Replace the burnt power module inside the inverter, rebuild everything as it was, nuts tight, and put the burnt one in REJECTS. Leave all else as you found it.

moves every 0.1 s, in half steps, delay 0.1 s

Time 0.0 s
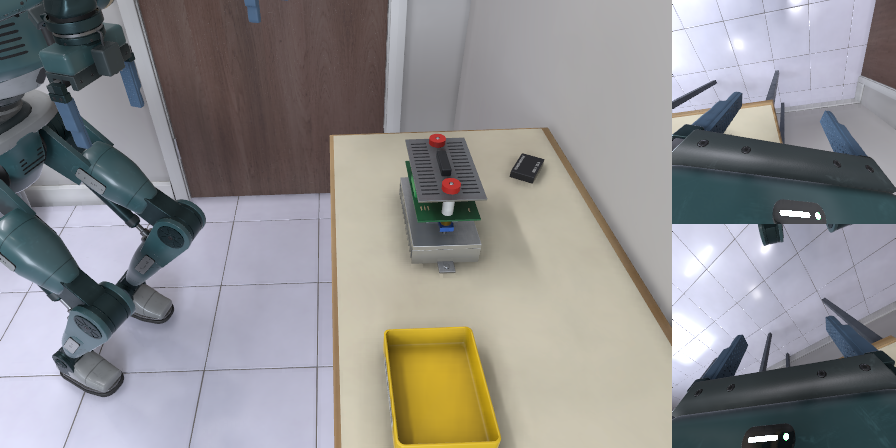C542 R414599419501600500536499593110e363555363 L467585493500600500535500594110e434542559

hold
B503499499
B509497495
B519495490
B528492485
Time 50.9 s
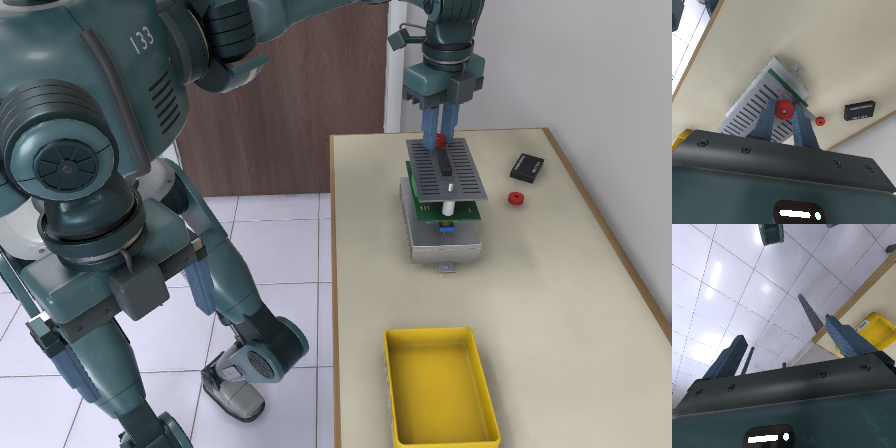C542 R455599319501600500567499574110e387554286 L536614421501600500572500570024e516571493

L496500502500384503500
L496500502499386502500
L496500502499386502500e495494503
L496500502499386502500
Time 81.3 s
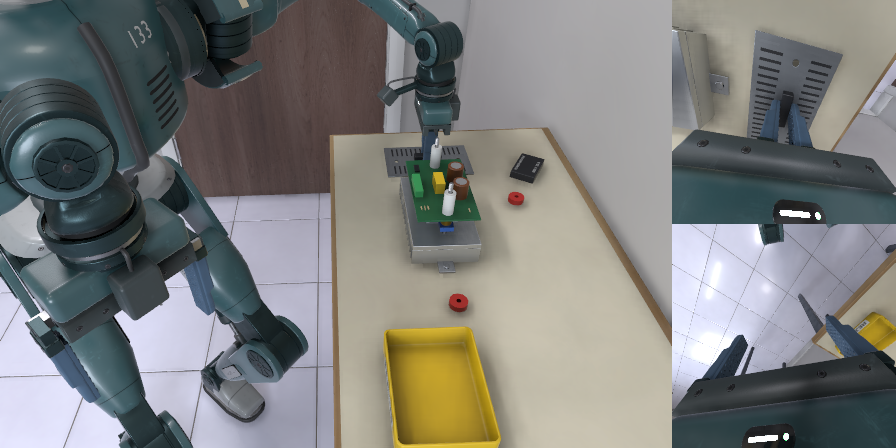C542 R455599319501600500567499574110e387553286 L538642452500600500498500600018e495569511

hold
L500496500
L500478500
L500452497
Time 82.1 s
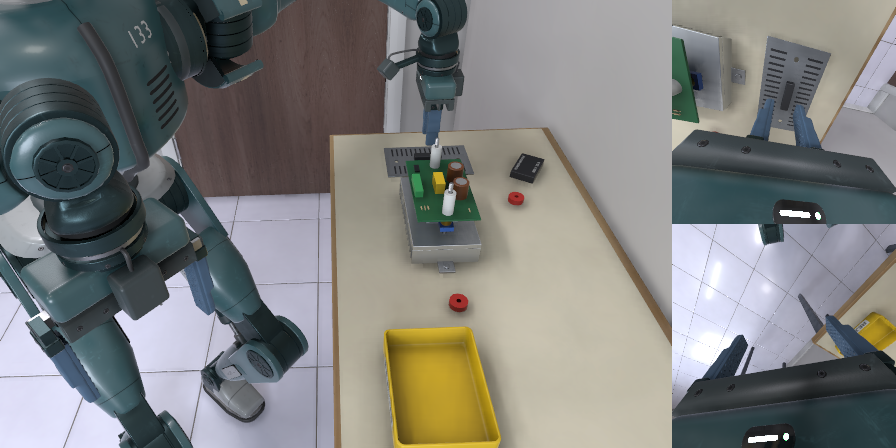C542 R455599319501600500567499574110e387553286 L538624449501600500498500600028e496569510

L492414408
L491434397
L491472400
L493510417
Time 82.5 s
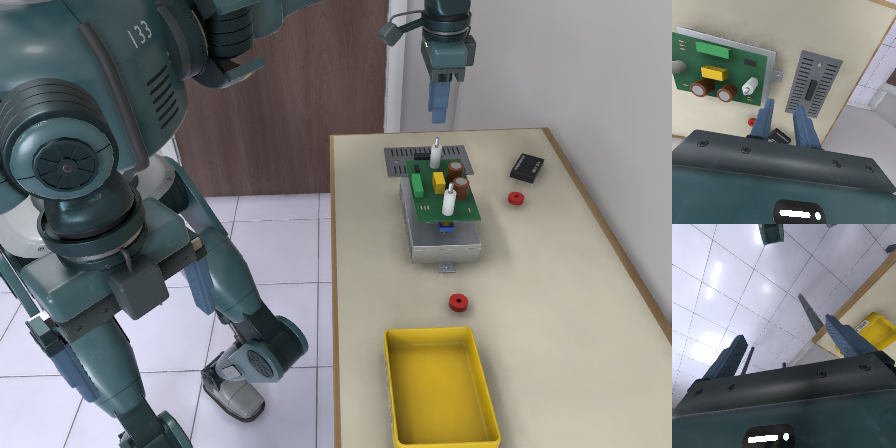C542 R455599319501600500567499574110e387553286 L536607430501600500498500600028e513570496

L497548453
L500566484
L500556500
L499534502
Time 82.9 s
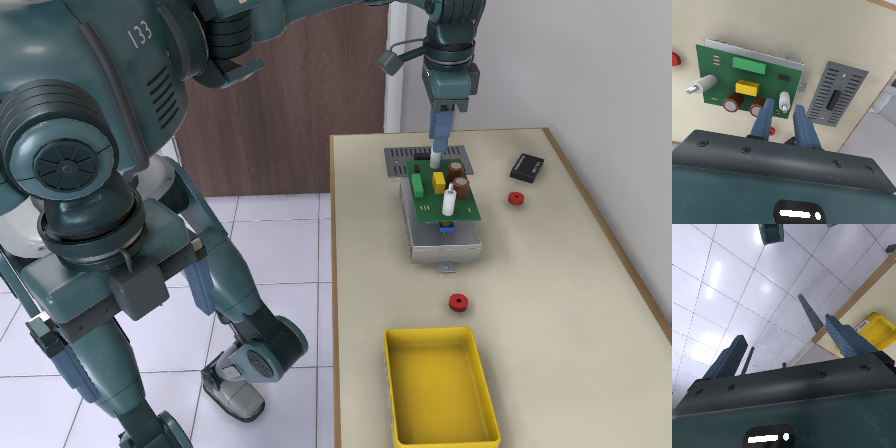C542 R455599319501600500567499574110e387553286 L536617421500600500498500600028e515572493

L500516500
hold
hold
L500500500500500500481
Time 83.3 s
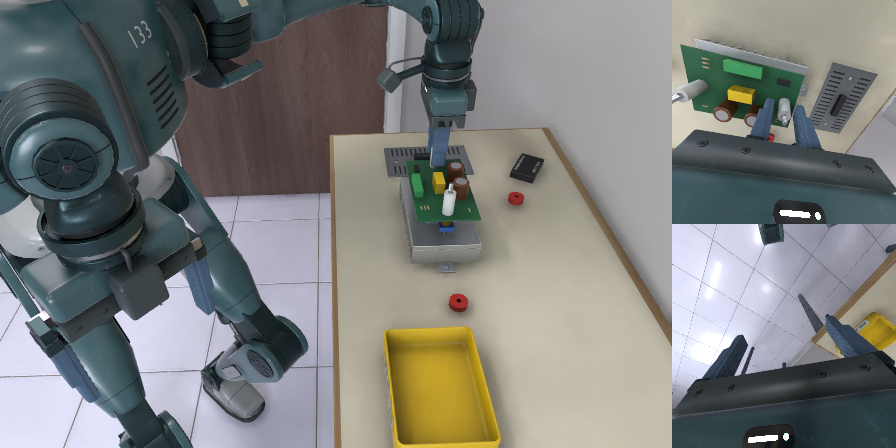C542 R455599319501600500567499574110e387553286 L535620421500600500498500600028e515572493

hold
hold
hold
hold
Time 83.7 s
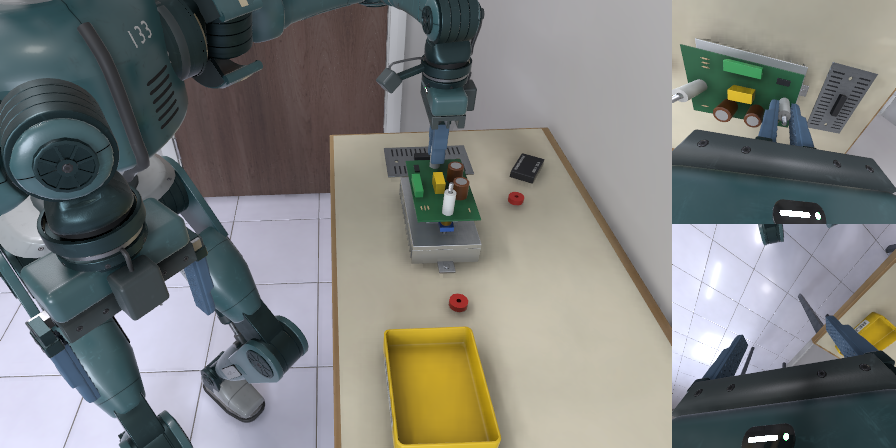C542 R455599319501600500567499574110e387553286 L535620421500600500498500600015e515572493

L500488500
L500468500500500500494
L500442500
L500420500
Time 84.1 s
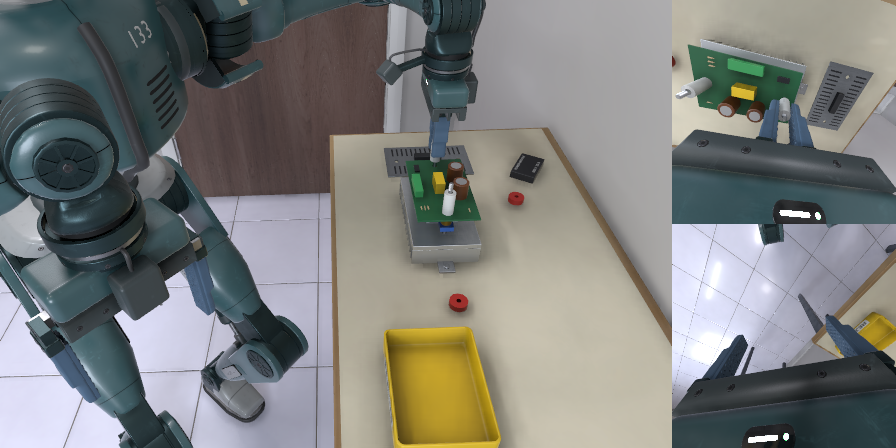C542 R455599319501600500567499574110e387553286 L536613421501600500498500600015e516572493

Re500500500 L495422475e525484466
L486442435
L481474397502500501500
L476502377
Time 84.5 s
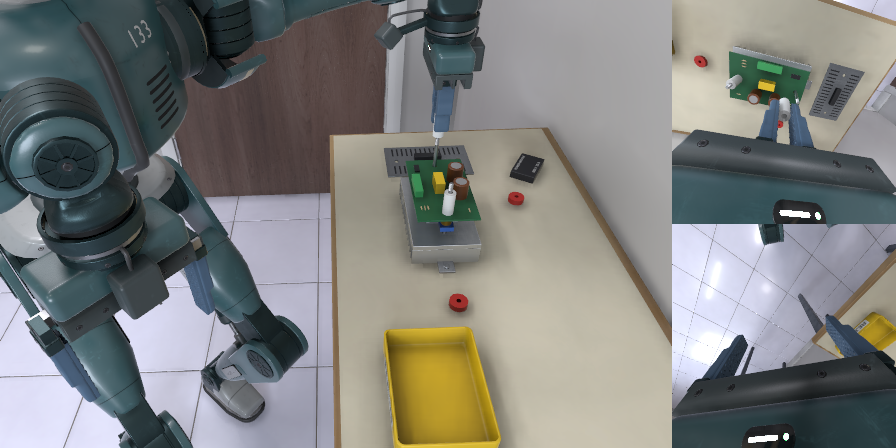C542 R455599319501600500567499574110e387553286 L533601409500600500498500600015e524569479

L476524372
L474538373
L476556380e523514392
L478572387e511520404
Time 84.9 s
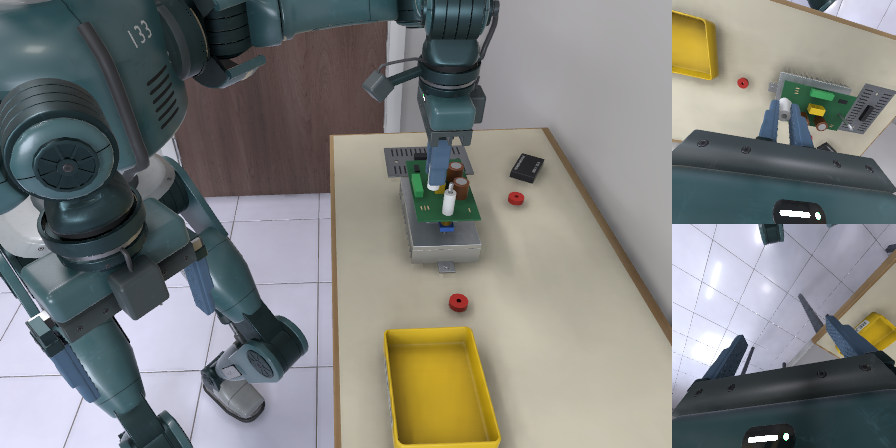C542 R455599319501600500567499574110e387553286 L528609382500600501498499600015e531571455

L483592404e504528416
L485610423
L491606451
L497588475
